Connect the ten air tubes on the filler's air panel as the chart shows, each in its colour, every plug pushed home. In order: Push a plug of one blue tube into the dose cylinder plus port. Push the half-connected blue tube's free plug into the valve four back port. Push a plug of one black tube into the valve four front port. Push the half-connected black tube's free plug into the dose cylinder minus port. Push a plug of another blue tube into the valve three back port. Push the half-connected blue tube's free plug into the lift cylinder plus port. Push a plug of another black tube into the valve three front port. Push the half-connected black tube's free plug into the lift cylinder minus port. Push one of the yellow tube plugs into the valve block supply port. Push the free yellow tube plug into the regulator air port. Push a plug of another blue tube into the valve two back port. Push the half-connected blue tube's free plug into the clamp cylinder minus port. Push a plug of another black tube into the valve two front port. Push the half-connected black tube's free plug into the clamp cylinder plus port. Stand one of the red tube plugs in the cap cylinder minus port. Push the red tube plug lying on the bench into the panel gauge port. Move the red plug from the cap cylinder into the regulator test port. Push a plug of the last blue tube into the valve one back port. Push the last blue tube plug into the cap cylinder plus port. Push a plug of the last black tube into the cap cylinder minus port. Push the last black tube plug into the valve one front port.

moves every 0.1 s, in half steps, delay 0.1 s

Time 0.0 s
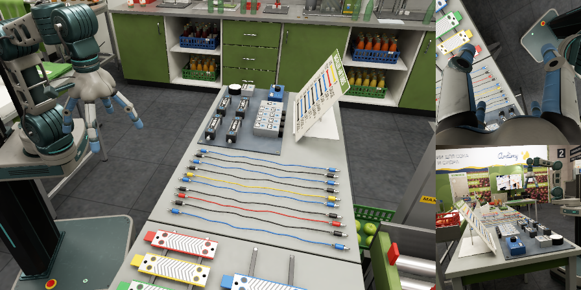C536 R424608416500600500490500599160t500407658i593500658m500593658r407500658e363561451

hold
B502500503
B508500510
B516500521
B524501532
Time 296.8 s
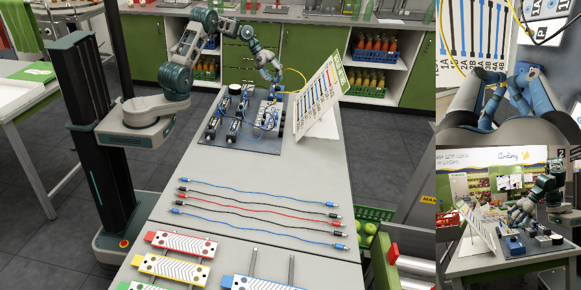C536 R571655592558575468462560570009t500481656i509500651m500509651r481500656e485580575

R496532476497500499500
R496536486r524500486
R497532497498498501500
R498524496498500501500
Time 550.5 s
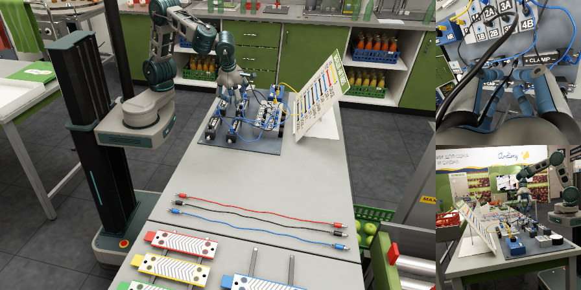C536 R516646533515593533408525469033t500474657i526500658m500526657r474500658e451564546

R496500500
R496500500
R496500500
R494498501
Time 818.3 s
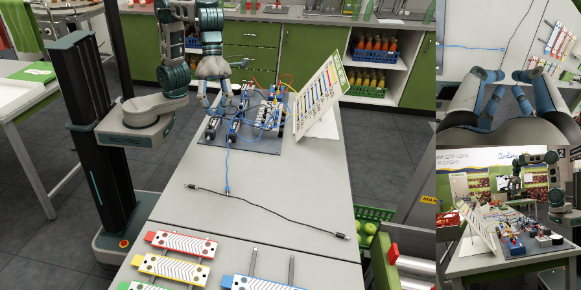C536 R498621457503594465434475429027t500477657i522500657m500523658r477500657e458561539

R500572572533516500500
R498568564529514500500
R498562554524510500500
R499554542519508498500
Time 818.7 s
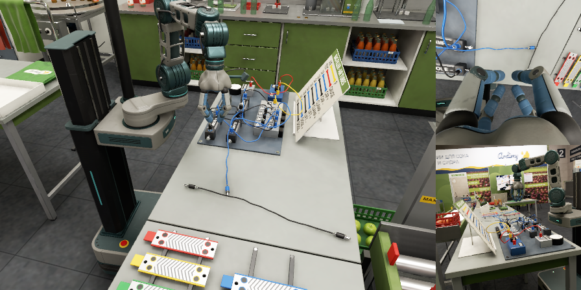C536 R497635472499599485427489433027t500477657i522500657m500523658r477500657e457561540

R500544533514506498500
R499534522510504498500
R499524513
hold
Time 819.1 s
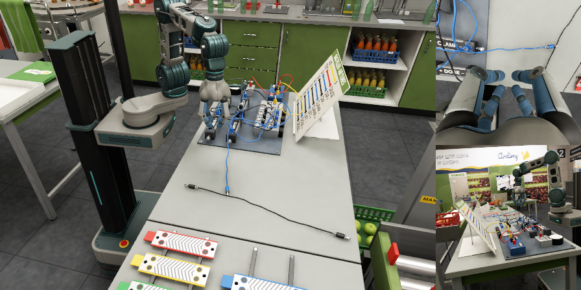C536 R497644478500600493424495435027t500477657i522500657m500523658r477500657e457561540

hold
hold
hold
R500500500
R503502501502500499500
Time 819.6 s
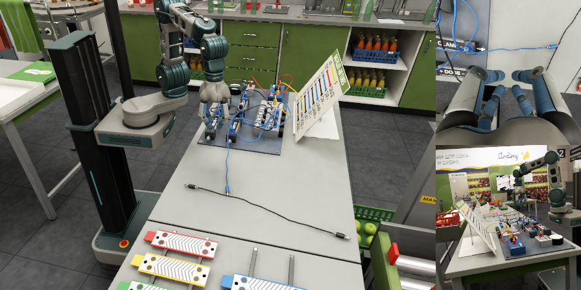C536 R497644478500600493425495435027t500477657i522500657m500523658r477500657e457561540

R511516506506500499500
R522534510511500500500
R533550514515498500500
R535558515520498500500
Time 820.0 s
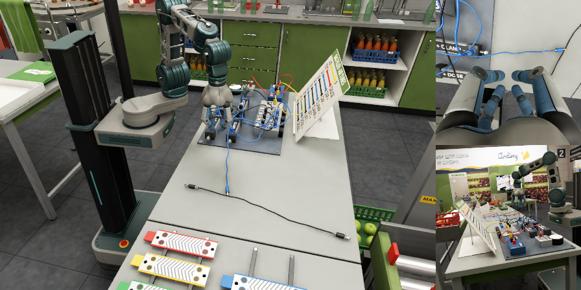C536 R501650480500600500425500434027t500477657i522500657m500523658r477500657e461562535

R535560515523498498500
R532562512527498497500
R525566511526496495500
R519570507523498496500e532528435
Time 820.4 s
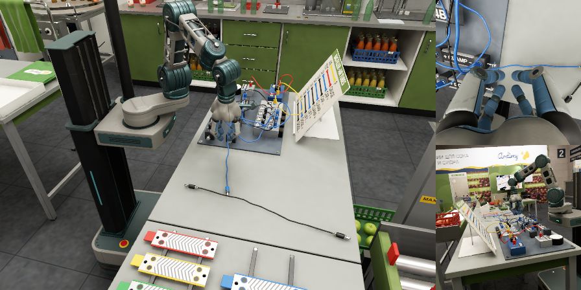C536 R508664483500598518426512434027t500477657i522500657m500523658r477500657e469565522

R511566506514498498500e528532450
R506560504505500498500
R503546501
R500532500
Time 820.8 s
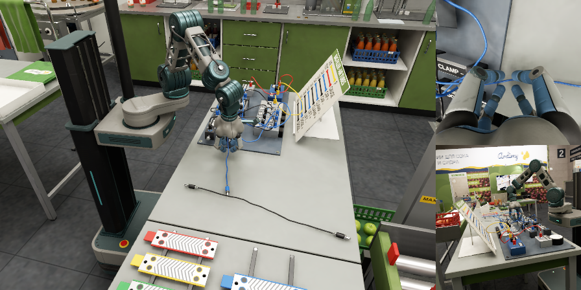C536 R510676484501597525426517434027t500477657i522500657m500523658r477500657e474571514

R500518500
hold
hold
Rt500505500i496500500m500495500r504500500
Ri495500500
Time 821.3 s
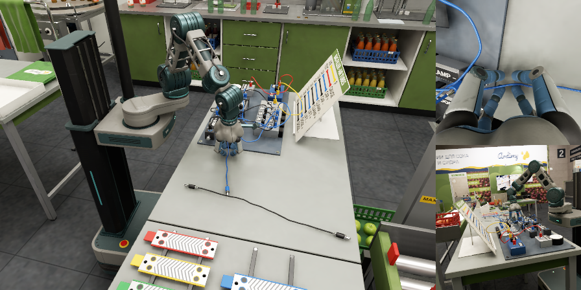C536 R510679484501597524426517434026t500477657i522500657m500523657r477500657e474571513

Rt500505500m500495500
Rt500505500i495500500m500495500r504500500
Rt500505500i495500500m500495500r504500500
Rt500505500i495500500m500495500r504500500
